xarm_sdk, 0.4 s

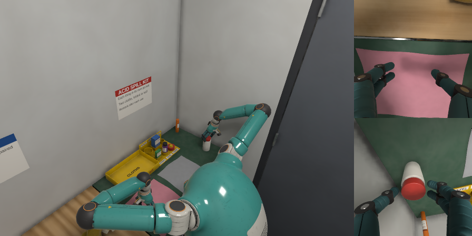R 352 -531 115, 26 -6 -96, 27 96 1, 58, tips 0 -38 145, 12 37 147, -12 37 147. L 323 159 55, -2 1 -100, 100 -2 -2, 76, tips 0 47 145, 12 -46 146, -12 -46 146. Base. Camera -213 652 1117, 49 -68 -55, -80 -60 3
right.set_servo_cartesian([352.4, -531.1, 114.7, 179.2, 15.5, 164.3])
right.set_gripper_position(393)
right.move_thumb(0.0, -38.1, 145.3)
right.move_index(11.5, 37.3, 146.6)
right.move_middle(-11.5, 37.3, 146.7)
left.set_servo_cartesian([323.3, 159.2, 54.5, -178.7, -0.3, 88.7])
left.set_gripper_position(510)
left.move_thumb(0.0, 46.8, 145.2)
left.move_index(11.5, -46.0, 146.5)
left.move_middle(-11.5, -46.0, 146.5)
base.move(0.0, 0.0, 0.0)

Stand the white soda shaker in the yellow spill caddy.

right.set_servo_cartesian([352.3, -531.1, 111.2, 179.2, 15.6, 164.2])
right.set_gripper_position(292)
right.move_thumb(0.0, -30.1, 145.4)
right.move_index(11.5, 29.4, 146.7)
right.move_middle(-11.5, 29.4, 146.7)
left.set_servo_cartesian([323.2, 159.3, 54.6, -178.7, -0.3, 88.7])
left.set_gripper_position(513)
left.move_thumb(0.0, 46.9, 145.1)
left.move_index(11.5, -45.5, 146.8)
left.move_middle(-11.5, -45.5, 146.8)
